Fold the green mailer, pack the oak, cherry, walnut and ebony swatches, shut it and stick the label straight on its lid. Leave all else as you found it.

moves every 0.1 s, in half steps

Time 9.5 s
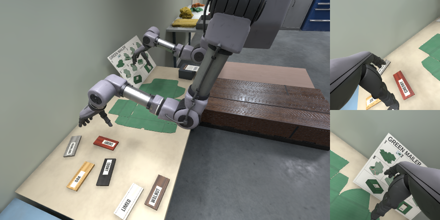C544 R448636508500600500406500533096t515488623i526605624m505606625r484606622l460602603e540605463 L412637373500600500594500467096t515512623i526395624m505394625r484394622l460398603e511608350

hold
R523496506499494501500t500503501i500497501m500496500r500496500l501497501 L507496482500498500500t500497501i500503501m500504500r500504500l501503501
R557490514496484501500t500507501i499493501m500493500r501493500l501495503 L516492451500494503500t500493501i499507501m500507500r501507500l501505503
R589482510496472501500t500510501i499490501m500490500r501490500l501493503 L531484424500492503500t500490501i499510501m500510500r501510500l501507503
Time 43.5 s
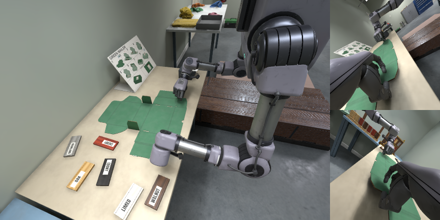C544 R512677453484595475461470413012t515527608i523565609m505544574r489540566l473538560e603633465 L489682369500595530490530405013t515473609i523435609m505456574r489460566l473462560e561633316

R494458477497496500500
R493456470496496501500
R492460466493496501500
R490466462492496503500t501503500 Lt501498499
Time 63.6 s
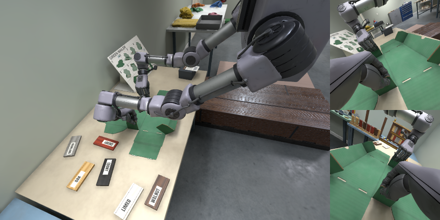C544 R459666453516598485475489404000t515540624i521552624m505552625r489551623l471552610e528607458 L443666398521598505473510404000t515460625i521447625m505447626r489447622l470446609e500605359

R501466504l500496499 L501492507t506461479i499518491m500512494r501507497
R503446511500502500500l500496499 L504486513501498501500t506463479m500513493
R504430516499502501500 L508484517504498501500l500502499
R508416511493502507500 L508486517510500501500l500503499
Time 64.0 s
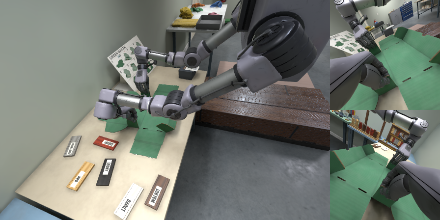C544 R459655455515598485475489404000t515540624i521552624m505551626r489551623l471551610e530609459 L444663400521598506474511404000t514459624i521447625m505447626r489447622l470446609e502607360

R511412503486504511500 L508492511516500501500l500502499
R511404486480506514500r501491496l500495498 L507494504520500503500
R511400472477506517500 L508496503523500503500
R510404459476504516500i499483492l500495498 L507496501521500501500
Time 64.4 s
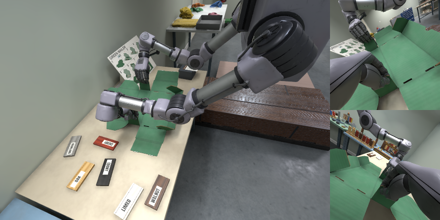C544 R461636452504596474474476406000t515540624i521552624m505551626r489551623l471552610e535613462 L446661402519596518472523407000t514459624i521447625m505447626r489447622l470446609e504610357

R508412452477502514500 L507496501521500501500
R507422448480500511500 L507496501521500501500
R506438449484498510500 L506496500518500501500
R503454458487498507500t506535481m500487493r501490495l500495498 L504498499513500501500t507464480m500514492r501509496l500502499
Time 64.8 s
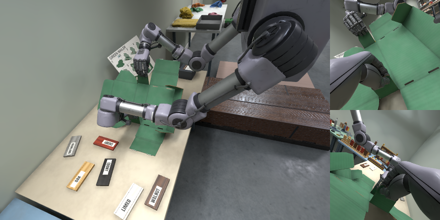C544 R463619442497592462478462410000t515541624i521553625m505552626r489551623l471552610e537615460 L447660402518593531471535411000t514458624i521447625m505447626r489446623l470445609e506613353

R501472470 L503498500508498500500
R500488486496502501500l500496499 L501500501506498500500
hold
hold
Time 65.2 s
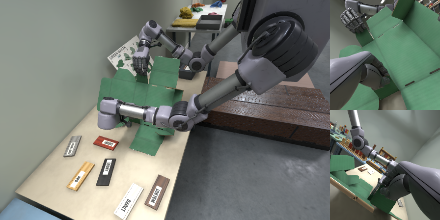C544 R463615438495591459479459411000t516541624i521553625m505551626r489551623l471552610e536615458 L447660402518592534470538413000t515458624i521446625m505447626r489446623l470444609e506613352

Rt505534481l500495498
hold
R500510508500502500500 L500502503499498499500
R497522520503502497500r501490495l500496499 L497504503496498499500
R494542537506504494500 L497504503490498499500t506465481m500515492r501510495l500501500
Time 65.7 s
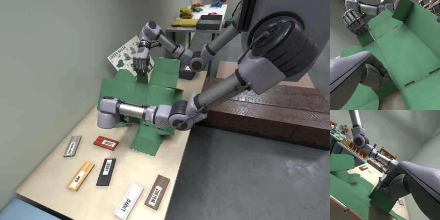C544 R463618441497592461479461410000t516541624i521553625m505551626r489551623l471552609e536615459 L447660402518593532471536412000t515458624i521446625m505447626r489446623l470444609e506613352

R493562549511506492500 L496506501484496499500
R493580555517504489500 L496506501480496497500
R492592554520502486500 L493508499477496497500m500515491l500503499
R487602547523500483500t505534482r501489494l500495498 L490506499476498499500
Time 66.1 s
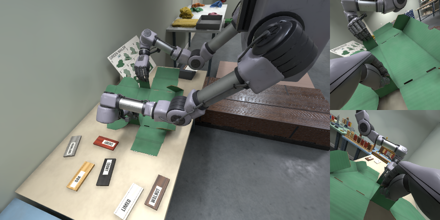C544 R461636452505596472475474407000t515540624i521553625m505551626r489551623l471552609e536613462 L446662402520596518473523407000t515459624i521447625m505447626r489447622l470445609e504611356

R486610534525498483500 L490506499476498499500
R486618514521498484500 L489512489480498497500
R487614496516500490500t505535481i499484492l499498499 L487510476484498499500t507465481r501509496l499500500
R489584480510502496500 L490478470
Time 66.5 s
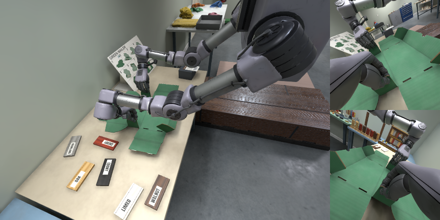C544 R459659455516597484475488404000t515539624i521551625m505551626r489550622l471550608e529608460 L444663398521598506473511404000t515459624i521447625m505447626r489447622l470446608e501607359

R493548473503502500500 L493440473
R494514475496502507500i499486493m500488493l499499500 L500408483507498501500
R499498479489502511500l499499500 L507392493518496501500
R503492486484502513500l499499500 L520394506525494503500
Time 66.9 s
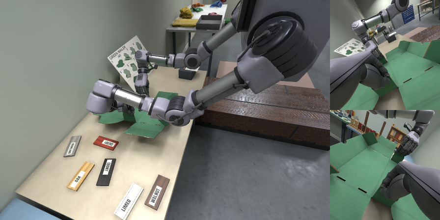C544 R458662450511597480476483405000t515539624i521551624m505551626r489551622l471551609e530609457 L444644396519597513474518405000t515459624i521447625m505447626r489447622l470445608e503610355

R507494493482502513500l499498499 L527394518530494504500
R507494496482500513500l499498499 L531404531530496501500
R506496494482500513500l499498499 L531410540527500501500
R504496496483500511500l499498499 L533422541523502500500
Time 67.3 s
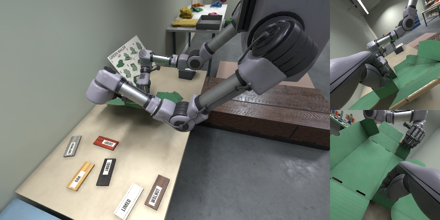C544 R459660448502595468479469407000t515540624i521552625m505551626r489551622l471552609e534613460 L450624403516594531475534410000t515459624i521447625m505447626r489447622l470444609e507614352

R504496496484500510500r501489494l499498499 L533436541520502500500m500516490
R503498494489502508500l499498499 L525456531514502500500
R503498492492502506500l499499500 L517472517510500499500
R501500490497502500500l499499500 L504496496504498499500
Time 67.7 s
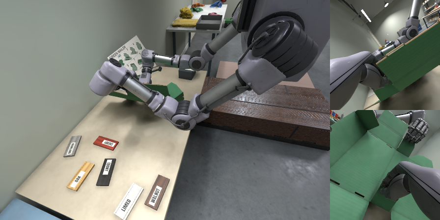C544 R460660447498592462481462409000t515540624i521552625m505551626r489551623l471553609e537615461 L455615408517591538473542413000t515459624i521446625m505447626r489447622l470444609e508615354

R499504490503502497500l499498499 L493516479499498499500
R497506489507502493500l499497499 L479542462490496499500
R496506490511502492500l499498499 L470562453484494499500
R494506494516504487500l499499500 L465584448479496499500
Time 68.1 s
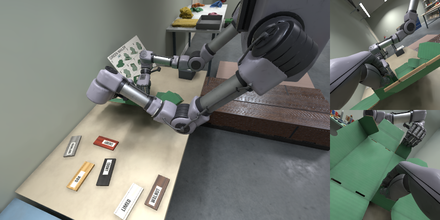C544 R460661446503595468479470407000t515540624i521553625m505551626r489551623l471553608e535614459 L450626400517594531475534409000t515459624i521446625m505447626r489447623l470444609e508615350

R494506497520504486500l499499500 L465598448476496499500
R494506497520502486500t506534482r501488493l499499500 L469606458472500497500
R494508500520502486500i499485493l499498499 L475614469467504496500
R497512508516502487500l499498499 L484616487473504496500
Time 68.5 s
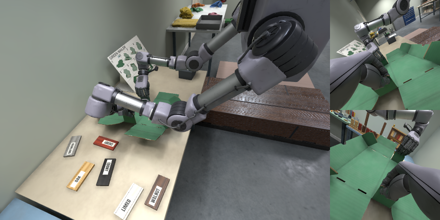C544 R459663446513597482476485404000t515540624i521552625m505551626r489551622l471552608e531611454 L445648391520597511474517405000t515459624i521447625m505447625r489447622l470445609e504612351

R500514517511502492500r501489494l499499500 L493610504480502497500t507466482i499517492
R504516516506502494500l499500500 L500592506
R504514507i499486494l499500500 L504564504
R501508501l499500500 L501532499
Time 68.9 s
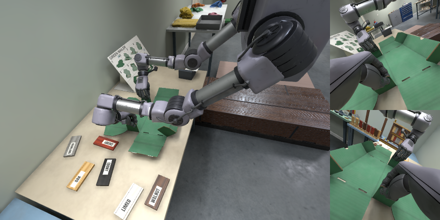C544 R460666448516598485475489404000t515540624i521552625m505551626r489551622l471552608e529609455 L445665391522597505474511404000t515459624i521448625m505448625r489448622l470445608e502609355

L500512500
R500500500503504500500
Rr501489493l499501501
R500500500500502500500
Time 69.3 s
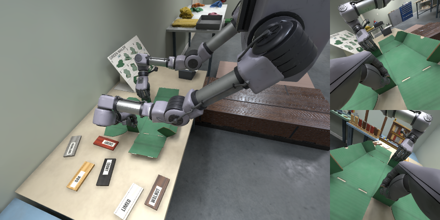C544 R460666448516598486474490404000t515540624i521552625m505551626r489551622l471553609e530610454 L445666391521598505474511404000t515459624i521448624m505448625r489448622l470445608e502609355

hold
hold
Rm500487492r501490494l500498500
hold
R503500500503502506500 L504500499500498506500
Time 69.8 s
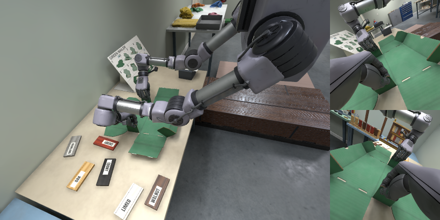C544 R460666448516598485474490404000t515540624i521552625m505551626r489551621l471553609e530609455 L445666391521598505474511404000t515459624i521448624m505448625r489448622l470445608e503609355

R510498499506504517500 L510498499503498517500
R521500493510506530500l500498499 L521498496507496530500
R531500492511506540500 L530500493510494538500
R531502492513506544500 L531502492510494544500
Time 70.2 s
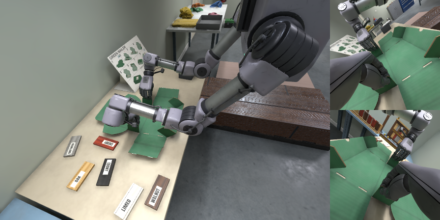C544 R463665448493599492474491404000t515540624i521552625m505552626r489552621l471552609e542620449 L448665391498599511473510404000t515459624i521448624m505448625r489447622l470445608e515620352

R530504493514506548500 L530504493510494547500
R530508493513506544500i499487494l500499500 L528506494510496544500
R530510493511506537500 L528510494510496535500i499515493m500516490r501510495
R528512492510504530500 L527512496507496530500
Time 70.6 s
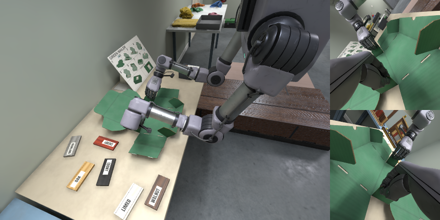C544 R468666447465594501474492404000t515540624i521551625m505552626r489553622l471553609e560630441 L453666390470594517473508404000t515460624i521448624m505448625r489447622l470445608e534630349

R533516493508502525500 L531516494506496525500
R535522493506502520500 L535522493503498520500
R538530490504502513500i499489494 L538528493500498514500
R540536489501502507500 L540536492500498508500
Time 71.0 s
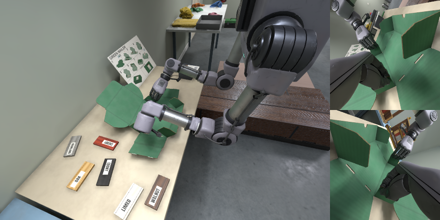C544 R473668445452588506475493404000t514539624i521551624m505551625r489551620l471553609e572633436 L458668389456588518473506404000t514460625i521448624m505448624r489448622l470445608e548634347

R538544490500500503500i499490495r501492495l500498499 L537542492499498504500
R531546492500500500500t508536481i499490496m500488494l500498499 L531544492499498501500
R523544494500502500500 L521542493497498500500t509463481i499513494r501508496
R514538497500502500500t509536481r500494497l499498500 L513538496499498499500
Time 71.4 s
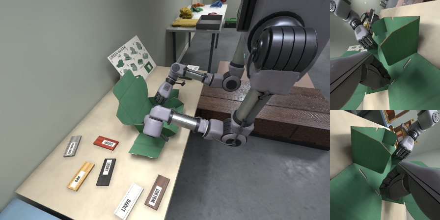C544 R479674444449586507475493403000t513539624i521551625m505551625r489552619l471553609e579634433 L464674387452586517473504404000t514461625i521449624m505449623r489448621l470445608e556635347

R508534500l499498500 L508534497499498499500
R504528501500502497500t510536481r500495497l499498499 L504528499t509462480m500514492r500506497
R503522500i499489495m500487493l499497499 L501522499
R500516500l499497499 L499516499
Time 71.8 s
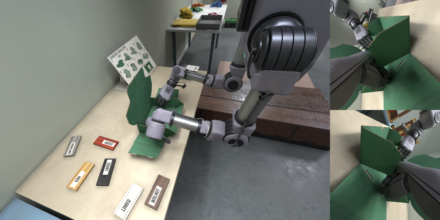C544 R480678443449586508476494403000t514539624i521552625m505551625r489552619l471553609e581634433 L465678387452586517473503404000t514461625i521449624m505449623r489448621l470445608e558635347

Rr500496498l499498499
R500510503l499498499
Rr500497499l499499500
Rl499499500
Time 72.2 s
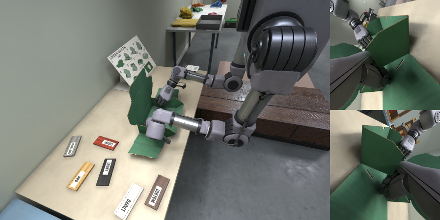C544 R480678443449586508475494403000t514540624i521552625m505552625r489553619l470554609e581634433 L465678387452586517473503404000t514461625i521449624m505449623r489448621l470445608e558635347

Rr500497499l499499500
R500506503497500497500t505519493i500494498m500493497r500498499l499499500 L497508500499498493500
R500504503t500499500i500499500m500499500r500499500 L496506499497500486500
R499500501497498497500i500500499m500500499r500500499l500500499 L494506500494500480500
R497496500i500501500m500501500r500501500l500501500 L496506499494498477500t510462479m500513493r500505498
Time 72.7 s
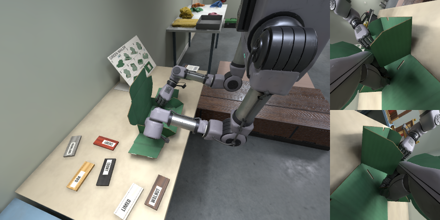C544 R480678444449586507476494403001t514537625i521552625m505552625r489553619l470554609e581634434 L465678387457589515473503404000t514461625i521449624m505449623r489448620l470445608e555635347

R501494499496500496500t501501500i500502500 L496506499493498476500
R508490497494500489500t500500499i500502500m500501500r500501500l500502500 L496508499493500476500
R516486496492500477500t501497499i500505500m500505499r500505500l499503500 L497508500496500476500
R520480494489498466500t501492499i501509500m500510499r499511501l498509500 L497508497496500476500
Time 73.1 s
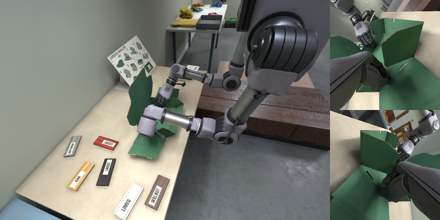C544 R482676443457590503476492403004t514536624i521555625m505555625r488556619l470557609e579634435 L464678387470595512473503404000t515460625i521448625m505449623r489449620l470445608e548634349

R527474493487496456500t501489500i501511501m500512500r499515502 L497508497493498476500
R531472492484496451500t500489501i501512501m500512501r499513502l498508500 L496506499493498476500i499515493r500504498
R531472492484496448500t500492500i501509500m500509500r499510501l498509500 L497506500494500477500
R531472492482496448500t500496500m500505500 L499508499494500477500t507464481i499517491r500502499
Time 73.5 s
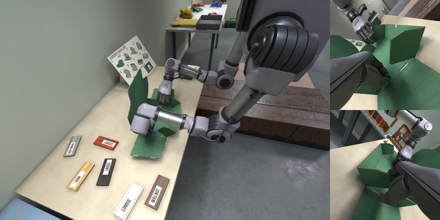C544 R489671441488599493475490404030t515524624i522569625m505570625r487573621l468568609e570633438 L464678387484598508474503404000t516459624i521447625m505449623r489451619l470445608e541632350

R527474493483498455500r500502501 L500508497494500480500
R524480496482504467500i500501500r500499501 L501506499i499518491m500513494r500501500
R518490496486506480500r500498500
Rr500497500
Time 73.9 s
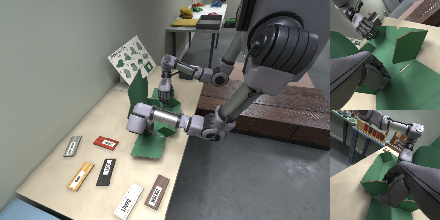C544 R495667440512598481471486405034t515522624i523571625m505571625r487574622l467572609e566632444 L464678387491599506474503404000t517459624i521446625m505449623r489450620l470445608e538631351

R504500499
hold
hold
Lt505465481
R492500503499496501500t500503500i500498500m500497500r500496500l501496500
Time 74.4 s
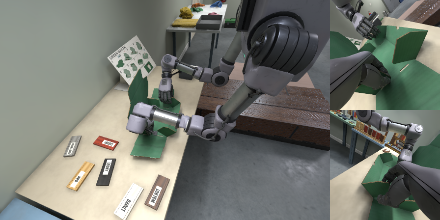C544 R495667440513597481471485405034t515522624i523571625m505571625r487572622l467572609e567632444 L464678387491599506474503404000t516459624i521446625m505449624r489450620l470445608e538631351

R473500507499490504500t500504500i500496500m500495500r500495500l501495500
R469498508499490507500t500504500r500494500l501495500
R482498504499494504500t500504500i500496500m500495500r500494500l501495500
Rt500503500i500496500m500495500r501494500l501495500
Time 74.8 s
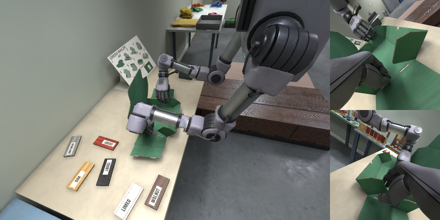C544 R490666441511597480477483404025t515527624i522567625m505566625r488565622l468566609e561631446 L464678387491599506474503404000t516459624i521446625m505449624r489450620l470445608e538631351

R503502500t500503500i500496500m500495500r501494500l501496500
Rt500504500i500496500m500495500r501494500l501496500
Rt500504500i500496500m500495500r501494500l501496500
Rt500504500i500496500m500495500r501494500l501496500 Li498519490r500500501
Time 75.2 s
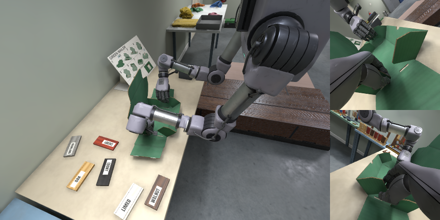C544 R490666441511597480477483404014t515531624i522562625m505559625r488557622l469561609e562631446 L464678387491599506474503404000t516459624i521446625m505449624r489450620l470445608e538631351

Rt500504500i500496500m500495500r501494500l501495500
Rt500504500i500496500m500495500l501495500
Rt500504500i500496500m500495500l501495500 Lr500503499
Rt500504500i500495500m500496500l501496500
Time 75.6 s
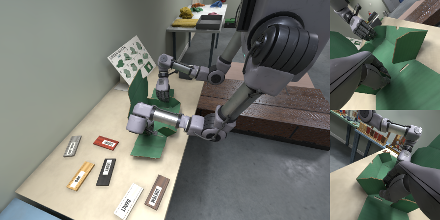C544 R490666441511597480477483404004t515536624i521557625m505553625r489551622l470555609e562631446 L464678387491599506474503404000t516459624i521446625m505449624r489450621l470445608e538631351

Rt500504500i500495500m500497500
Rt500499500i500495500m500499500
Rt501513495i500494497m500495497r500496500l501497500 Lt504465480
Rt503527488i499488494m500492495
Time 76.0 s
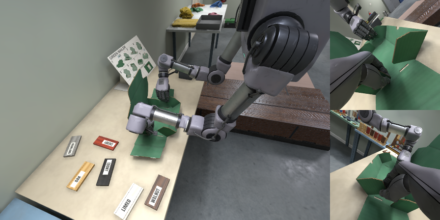C544 R490666441511597480477483404000t515537624i521551625m505552626r489551622l471552609e562631446 L464678387491599506474503404000t516459624i521446625m505449624r489450621l470445608e538631351

Rt505537480i499484491m500489494
R497504500501500499500i499483491m500488494
R492510500503498497500t506533482i499482491m500487493l500499500
R484514501504496496500m500486493
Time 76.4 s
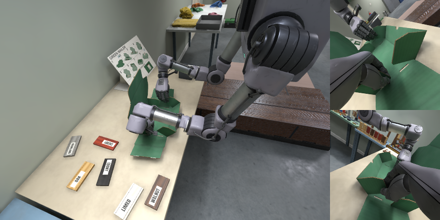C544 R489667441512597481477484404000t514541623i521552625m505553626r489547622l471549609e560630446 L464678387491599506474503404000t516459624i521446625m505449624r489450621l470445608e538631351

R479520501508494494500m500486492
R476524501510494493500
R477528500510492493500t506532483m500485492l500498499
R480528500511494494500
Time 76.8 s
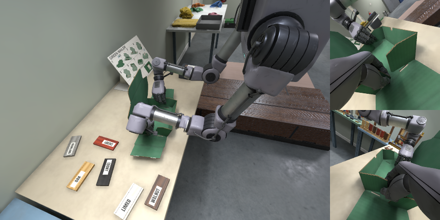C544 R485671442518598487481490402000t514541623i521552625m505553626r489547622l472548609e552627445 L464678387491599506474503404000t516459624i521446625m505449624r489450621l470445608e538631351

R484528499508496497500
R487526499507498499500
R493522501506500500500
R494520500504500501500t506531483m500484490
